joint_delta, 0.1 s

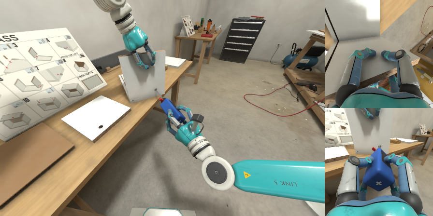R joints 29 23 -84 82 -79 -56 -102, 442 -30 42, 89 46 3, 35 -62 -70, 34, tips 0 -23 122, 24 0 122, 0 25 122, -24 0 122. L joints 93 31 -109 64 -55 39 19, 600 76 165, 20 -37 -91, 92 -23 30, 19, tips 0 16 122, 18 0 122, 0 -16 122, -16 0 122. Torso joints 523. Base. Head 2 42. Camera 158 3 324, 74 3 -67, 3 -100 0

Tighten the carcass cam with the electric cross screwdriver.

R502499501498500501501485t500536472i453503452m500450447r548503451 L490493495493496493500485t500464467i454500447m500544447r544500447 B500500500
